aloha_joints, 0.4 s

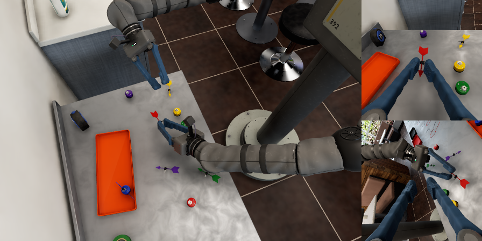R joints 70 26 -46 39 -103 116 -76, 677 -156 229, -9 89 -44, 70 -25 -66, 22. L joints 87 12 -129 56 -144 -35 54, 710 -74 93, 27 -85 -45, -93 -12 -34, 10. Camera 828 273 884, -21 -38 -90, -89 45 1
[1.524, 0.203, -2.255, 0.979, -2.508, -0.604, 0.945, 0.08, 1.224, 0.448, -0.802, 0.687, -1.790, 2.017, -1.323, 0.18]

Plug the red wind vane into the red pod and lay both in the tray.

[1.545, 0.329, -2.232, 0.952, -2.564, -0.926, 0.813, 0.06, 1.172, 0.408, -0.776, 0.752, -1.783, 1.924, -1.238, 0.18]
